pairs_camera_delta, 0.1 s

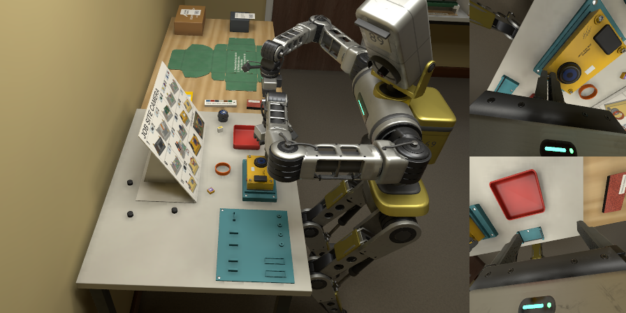R 116 -197 1453, -4 74 67, 2 -67 74, 110. L 117 -7 1321, -4 75 67, -91 25 -33, 5. Base. Camera 942, 4 -74 -67

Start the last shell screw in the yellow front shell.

R: position x=+0 y=+0 z=+0 grip=-40 | L: position x=-1 y=+0 z=+1 rotation rx=+0.0 ry=-0.4 rz=-0.3 grip=+10 | base forward=+0 left=+0 turn_left=+0.0
